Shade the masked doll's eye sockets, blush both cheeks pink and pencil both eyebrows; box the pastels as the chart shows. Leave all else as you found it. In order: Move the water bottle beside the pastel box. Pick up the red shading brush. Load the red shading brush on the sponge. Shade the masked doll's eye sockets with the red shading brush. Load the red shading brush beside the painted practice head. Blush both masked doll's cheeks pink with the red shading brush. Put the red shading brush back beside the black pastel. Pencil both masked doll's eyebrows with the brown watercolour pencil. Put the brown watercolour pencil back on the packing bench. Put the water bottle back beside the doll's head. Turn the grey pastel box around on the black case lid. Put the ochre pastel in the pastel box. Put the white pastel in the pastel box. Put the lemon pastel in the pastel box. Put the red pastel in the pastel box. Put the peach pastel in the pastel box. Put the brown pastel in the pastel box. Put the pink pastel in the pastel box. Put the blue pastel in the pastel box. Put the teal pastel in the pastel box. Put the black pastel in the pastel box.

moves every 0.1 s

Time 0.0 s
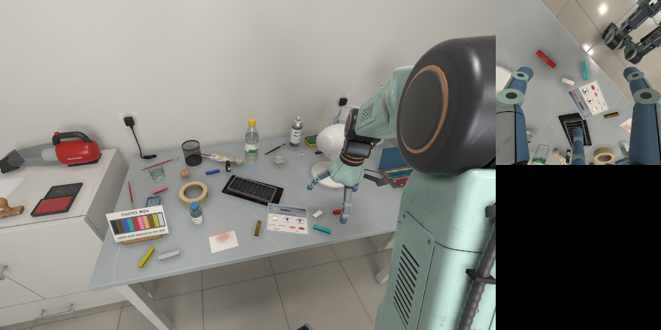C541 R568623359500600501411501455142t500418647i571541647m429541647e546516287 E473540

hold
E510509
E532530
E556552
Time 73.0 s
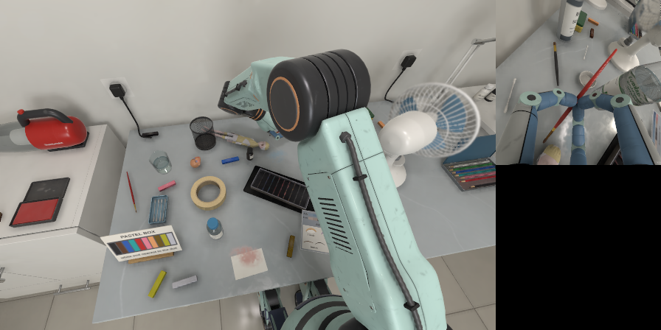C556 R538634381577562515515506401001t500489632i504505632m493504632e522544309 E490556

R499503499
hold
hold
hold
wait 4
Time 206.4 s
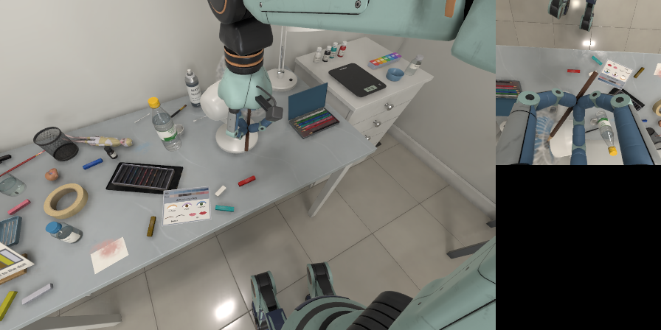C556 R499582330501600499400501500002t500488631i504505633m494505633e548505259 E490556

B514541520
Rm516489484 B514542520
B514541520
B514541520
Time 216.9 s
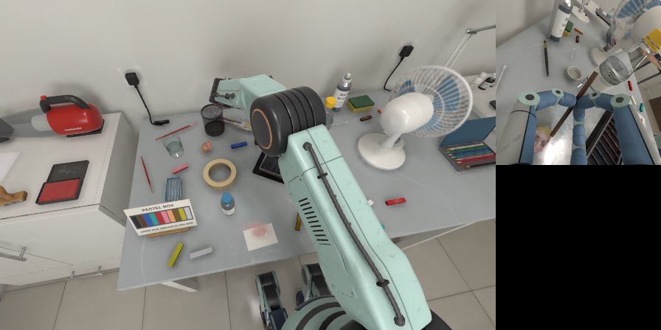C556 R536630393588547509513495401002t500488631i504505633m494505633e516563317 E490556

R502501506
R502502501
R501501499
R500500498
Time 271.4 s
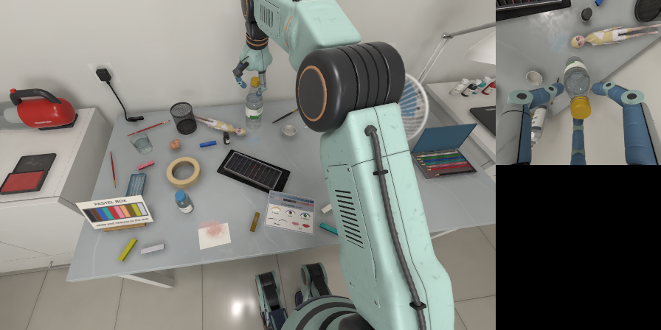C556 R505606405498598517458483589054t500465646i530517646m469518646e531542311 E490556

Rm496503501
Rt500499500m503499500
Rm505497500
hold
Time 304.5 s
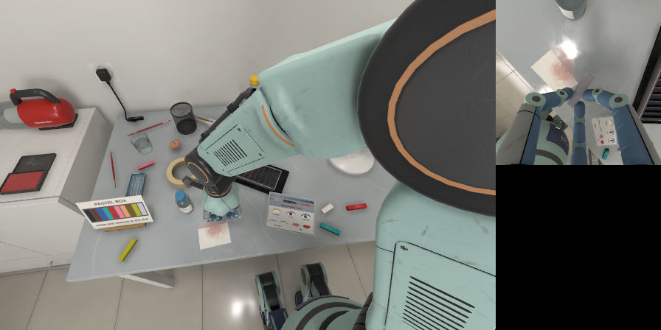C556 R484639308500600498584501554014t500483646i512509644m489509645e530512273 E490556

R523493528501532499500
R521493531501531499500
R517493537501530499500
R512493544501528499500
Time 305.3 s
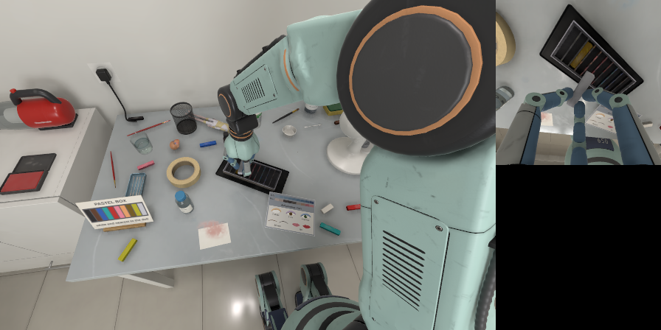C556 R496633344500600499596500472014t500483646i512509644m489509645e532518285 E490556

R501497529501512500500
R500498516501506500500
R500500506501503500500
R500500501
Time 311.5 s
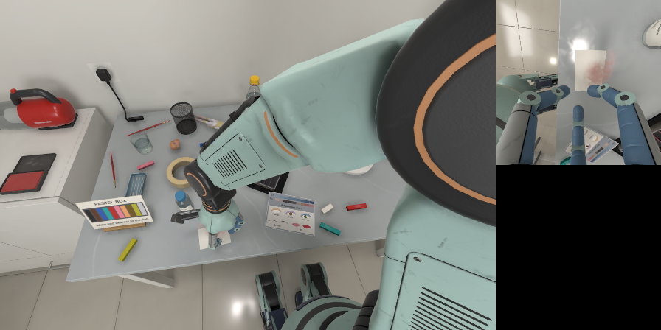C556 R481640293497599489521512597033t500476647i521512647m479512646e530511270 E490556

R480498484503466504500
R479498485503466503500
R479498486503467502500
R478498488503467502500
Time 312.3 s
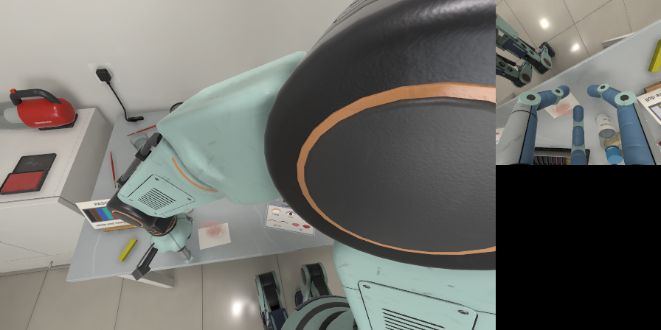C556 R453638285499600496434502575033t500476647i521512647m479512646e517515269 E490556

R438500506502480501500
R440499508501480501500
R440499509501480501500
R443500508502481501500
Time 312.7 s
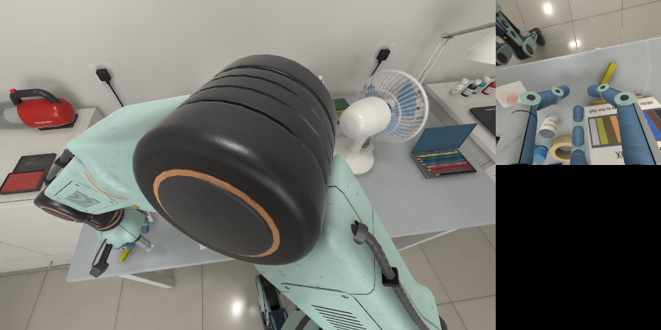C556 R427637288500600498415501553033t500476647i521512647m479512646e499526271 E490556

R451500507502483501500
R463499505501488500500
R475499504501492500500
R488500502501496501500
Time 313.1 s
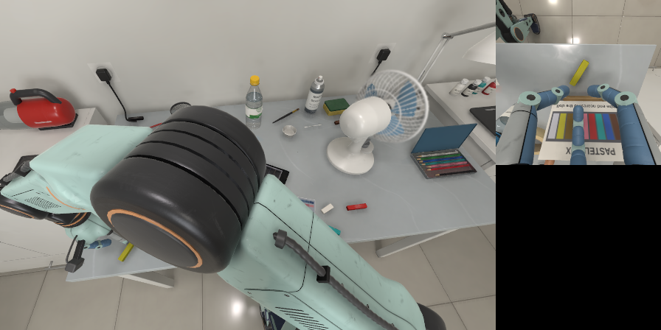C556 R413637290501600500407501538033t500476647i521512647m479512646e488536271 E490556

hold
hold
hold
hold
R501510498499500499500
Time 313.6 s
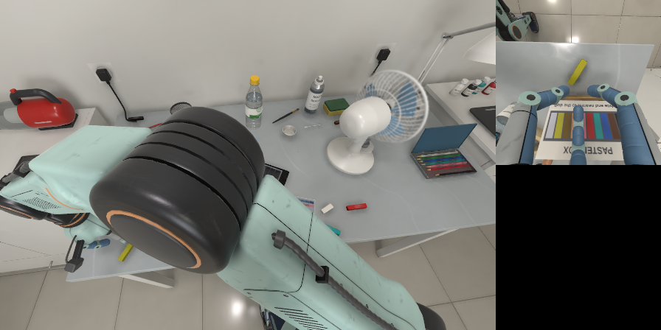C556 R413637291500600500407500537033t500476647i521512647m479512646e488536271 E490556

R502522496499501498500
R502529495499501498500
R501529495499501498500
R501525497
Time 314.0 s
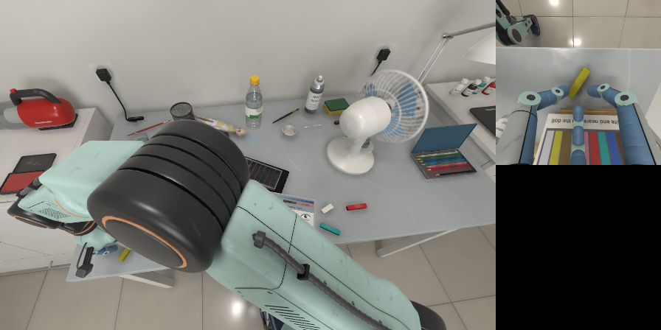C556 R413648289503600498408504538033t500476647i521512647m479512646e484542272 E490556

R501518499
R501510500
R500503500
hold
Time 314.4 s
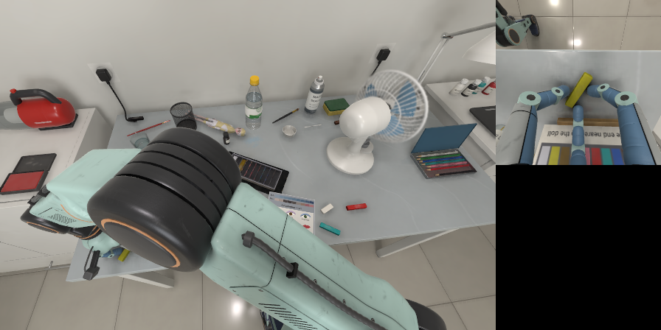C556 R413653288503600498408503539032t500476647i521512646m479512646e482544272 E490556

Rm500501501
Rt500506500i497498501m503499501
hold
Rt500506500i496498500m504498500
Ri495498500m505497500
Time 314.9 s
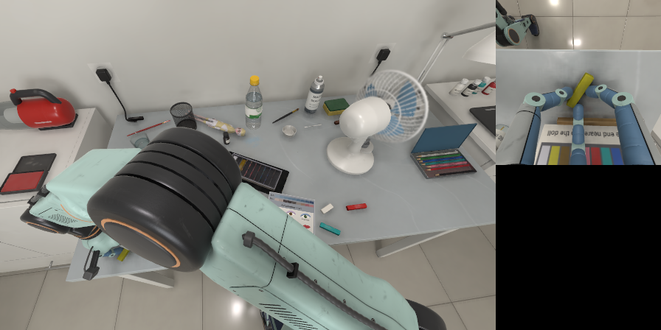C556 R413653288503600498408503539024t500482647i518510647m482510647e482544272 E490556

Rt500502499i498499499m502499499
Rt500504498i495497498m505497498
Rt500507496i493495496m507496496
Rt500507497
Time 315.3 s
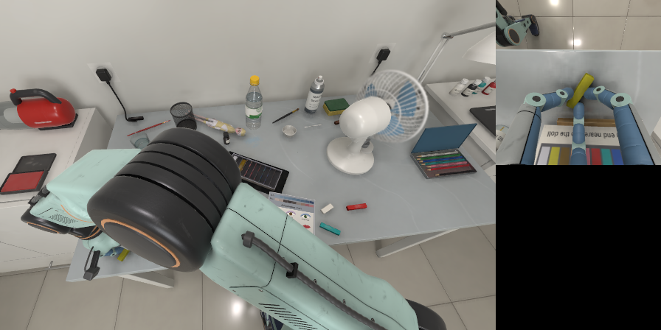C556 R413653288503600498408504539018t500483646i514509645m486510645e482544272 E490556

Rm504496498
hold
Ri497495499m502495499
R500498500
R500488500
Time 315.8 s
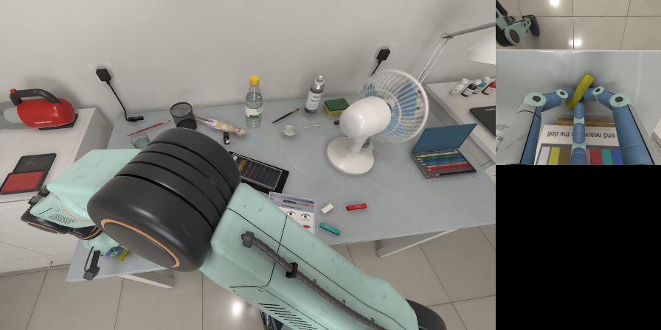C556 R414653288503600498408504539017t500483646i513509645m487509645e482544272 E490556

R500475500i496496498m504496498
R501461501500501500500
R503451501500502500500
R510450503500506500500
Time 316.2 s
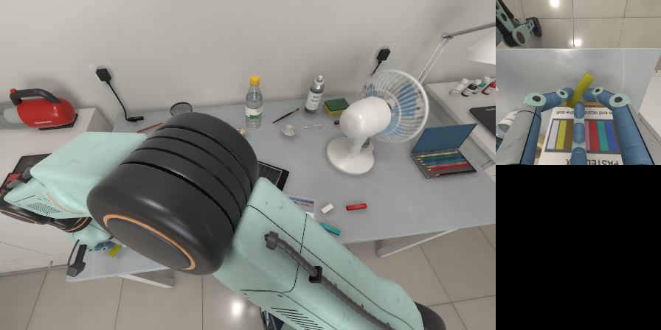C556 R414637289503600498408503540016t500483646i513509645m487509645e488536270 E490556

R520457504500513500500
R530473505501522499500
R536487506501530499500
R540496507501534499500
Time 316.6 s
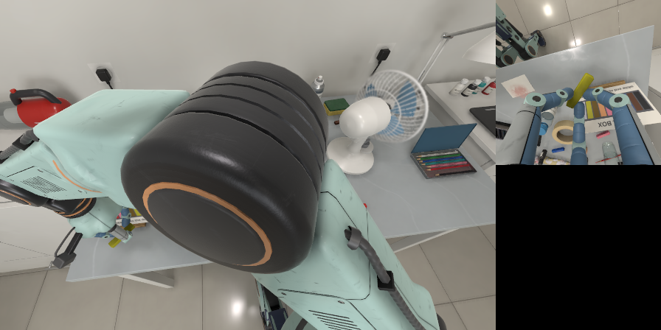C556 R426625291502600499425503566016t500483646i513509645m488509645e500525270 E490556

R544498508501535499500
R545499507501535499500
R544500508501534499500
R542500510501534499500
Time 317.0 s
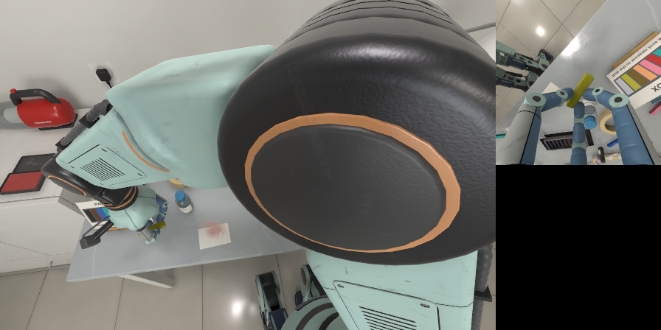C556 R445624294502600499467502594016t500483646i513509645m488509645e513517270 E490556

R541500512501535499500
R539500514501534499500
R537500517501534500500
R535500520501535500500
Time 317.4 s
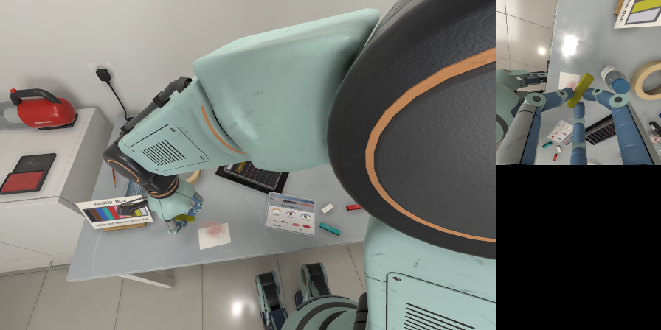C556 R462624300501600499519501598016t500483646i513509645m488509645e525512269 E490556

R533500522501534499500
R529500525501533499500
R528500529501534499500
R526500531501534499500
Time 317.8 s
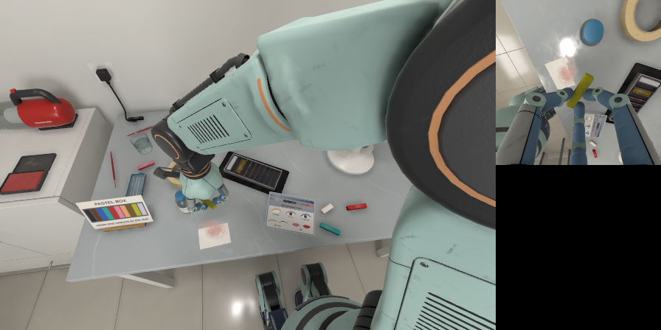C556 R475624311501600499565501576016t500483646i513509645m488509645e531511270 E490556

R524500533501534499500
R522500536501534499500
R520500539501534500500
R519500540501534500500
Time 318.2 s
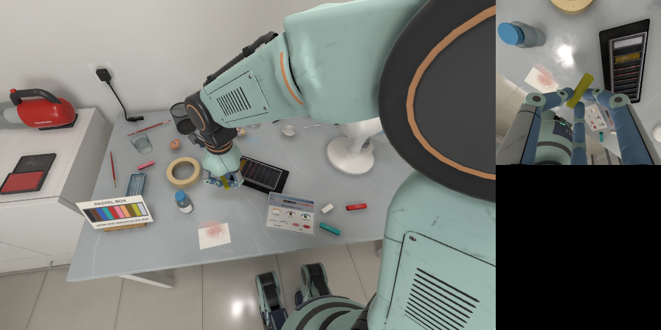C556 R485624326500600499594500534016t500483646i513509645m488509645e533512274 E490556

R519500541501534499500
R519500541501534499500
R518502539501533500500
R515508533501529500500
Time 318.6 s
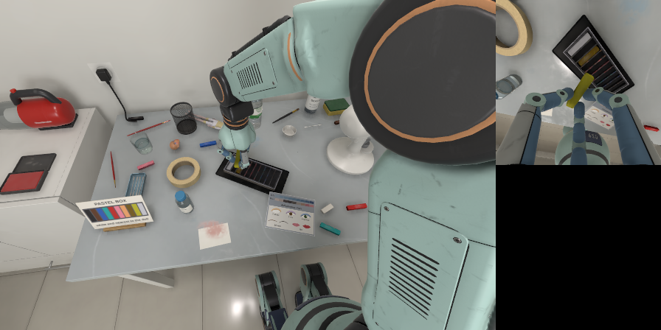C556 R494625344500600499599500483016t500483646i513509645m488509645e533516282 E490556

R512514525501523499500
R508518516501514499500
R504517507501506500500
R502511502
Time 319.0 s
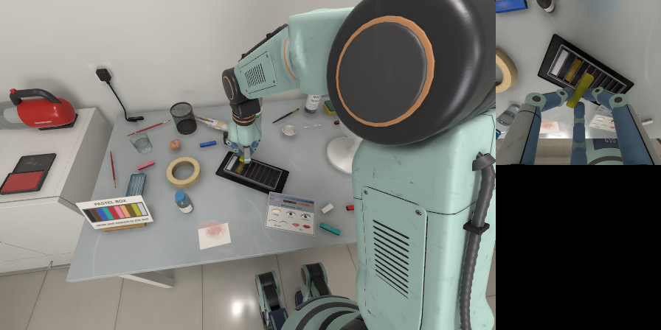C556 R498631352500600499592500460016t500483646i513509645m488509645e531521288 E490556

hold
R500500500
hold
hold
R497503502496500498500
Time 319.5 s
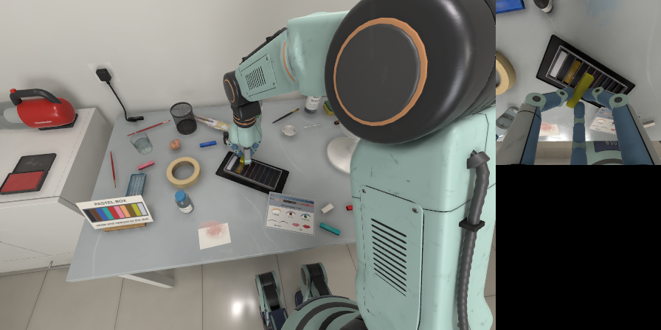C556 R498632352500600500592500460016t500483646i513509645m488509645e531521289 E490556

R495506504492499496500
R492510506487498495500
R490512507483498494500
R488514508481498493500
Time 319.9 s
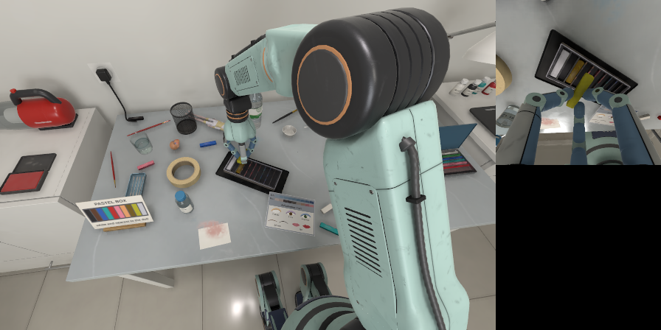C556 R495636354507598482592486464016t500483646i513509645m488509645e525531299 E490556

R488515509481498492500
R490513507484498493500
R493512504487499495500
R496511502492500497500
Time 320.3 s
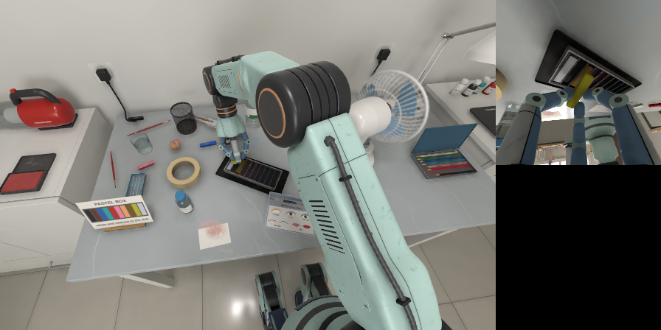C556 R491641356517590459591469471016t500483646i513509645m488509645e517551311 E490556

R498512502
R499511501
R500509501
R498506501
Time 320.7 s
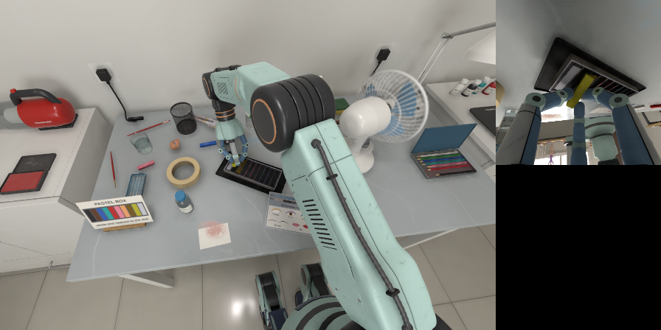C556 R490646356518588456590467472016t500483646i513509645m488509645e516556314 E490556

R496503502501500501500
R497500501502501504500i497495497m502495498
R500499500503503507500
R502499499506504510500
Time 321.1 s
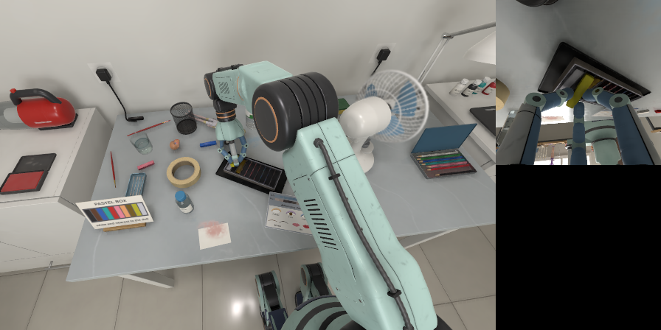C556 R489647357513590458591473469015t500483646i512509645m487508645e517554313 E490556

R503501499508505513500i498496498
R504503498510505514500
R505505499511505511500
R504504499508503507500
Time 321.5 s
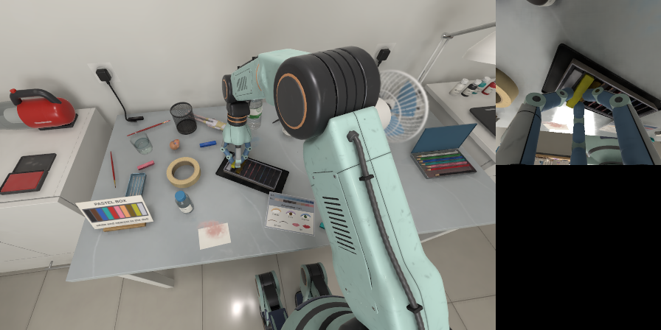C556 R490648357493596471592495461015t500483646i512509644m487508645e524542308 E490556

hold
Rt500507497i499496499
hold
Rt500505498m502497499
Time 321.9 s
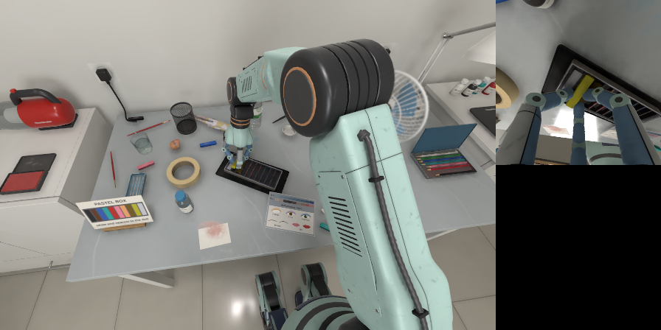C556 R490649357491596474592498460015t500483646i512509645m487508645e525540307 E490556

Rt500502500i500499500m501499500
Rt500499500i501501500m499500500
Rt500497500i503502500m497501500
Rm497501500
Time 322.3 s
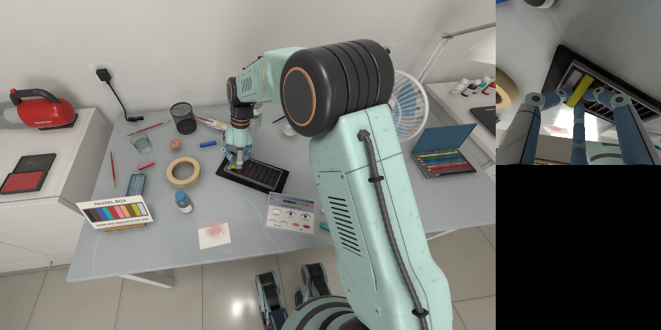C556 R490649357491596474592498460019t500481647i513510645m487509645e525540307 E490556

hold
Rt500498499m498501500
Rt500498500i503500501m497501501
Rm497501501
Ri503500501m497501501
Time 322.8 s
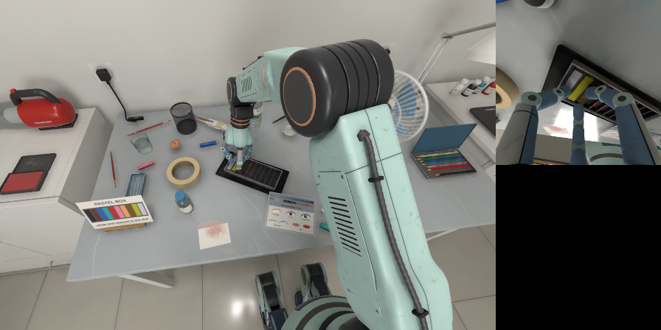C556 R490649357491596474592498460026t500478647i517511645m483511646e525540307 E490556

Ri502501501
hold
hold
Ri502501501
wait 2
R500488500t500494500i508504501m494503500
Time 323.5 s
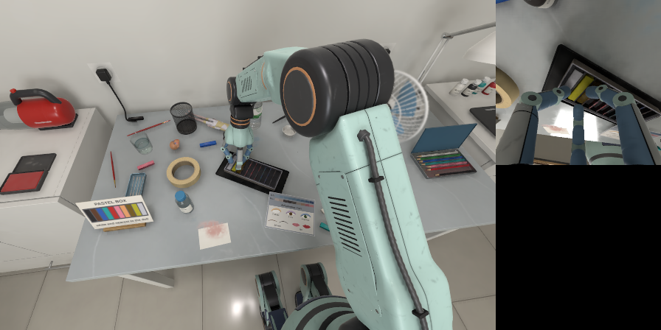C556 R490649357491596474592498460028t500478647i518511646m481511646e525540307 E490556

R500475500i509505501
R502461499500501500500i505503500
R504451498
R507444496500502499500i499499500
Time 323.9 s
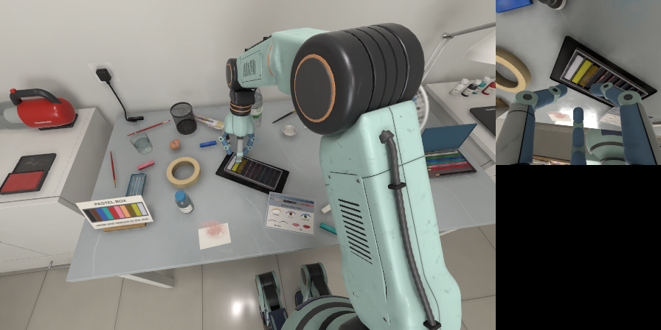C556 R491633356491596474591498459041t500472647i526515647m475514646e528533302 E490556

R511444493500503498500
R523457483501506497500
R535471473502511496500
R542485465502513496500
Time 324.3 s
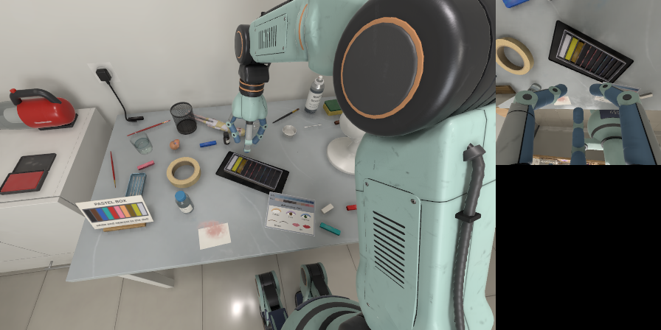C556 R501614349492597477587496450041t500472647i525514647m475514646e535520289 E490556

R546495462502514495500
R547500461502514495500
R548500461502514495500
R548500464502514496500
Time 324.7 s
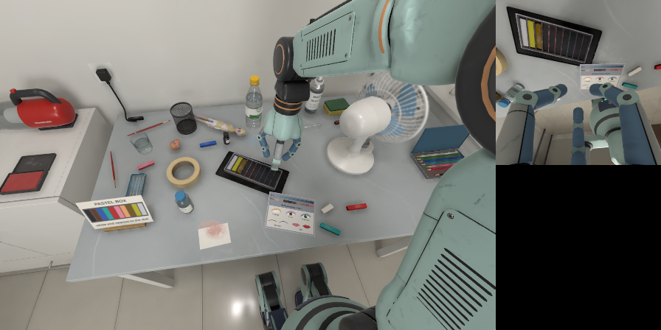C556 R521613332493598483574493433041t500472647i525514647m475514646e545509270 E490556

R549500467502514496500
R553500470503516495500
R554500476503517495500
R556500483503519495500
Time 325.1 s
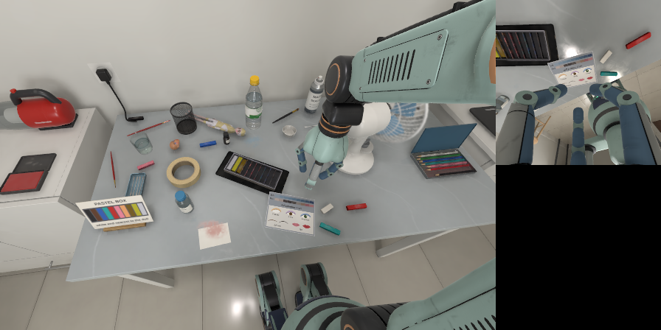C556 R543613320495599489555493417041t500472647i525514647m475514646e549504254 E490556

R559500488504521495500
R560501492505522496500
R559505494505521496500
R551520495504518496500
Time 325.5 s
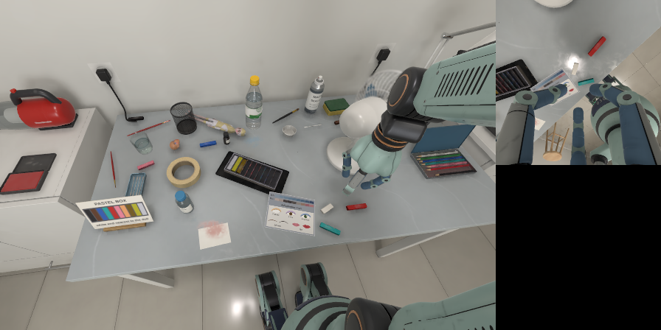C556 R569614315497600497526497404041t500472647i525514647m475514646e547503249 E490556

R540535496503513497500
R526545497502508498500
R513546498501504498500
R505536498
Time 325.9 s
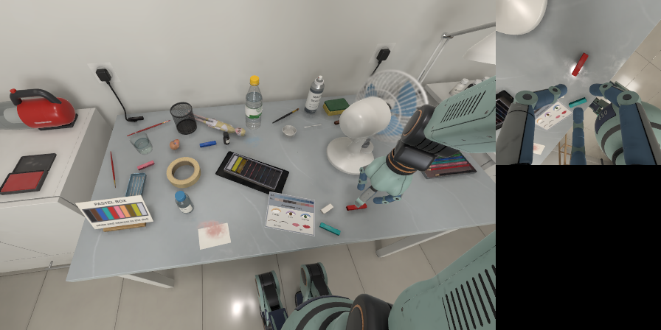C556 R580631314500600500513500401041t500472647i525514647m475514646e551506261 E490556

R503524499
R501511500
R500503500
R500500500
